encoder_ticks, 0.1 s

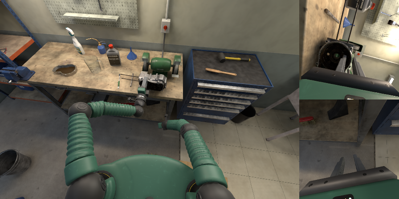R joints 2 114 25 47 76 -13 74, 570 -88 421, 36 7 -93, 20 -98 0, 34. L joints 32 90 57 102 159 70 38, 716 77 894, 100 -10 0, 0 4 100, 24. Torso joints 585. Base. Head 4 56. Camera 106 6 1560, 55 4 -83, 7 -100 0
2067,3344,2336,2584,2911,1896,2890,34,2411,3069,2692,3205,3858,2848,2476,24,585,0,0,2048,2094,2686

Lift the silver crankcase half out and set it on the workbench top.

2067,3344,2336,2585,2911,1896,2890,34,2413,3069,2692,3210,3857,2851,2476,24,585,0,0,2048,2092,2686
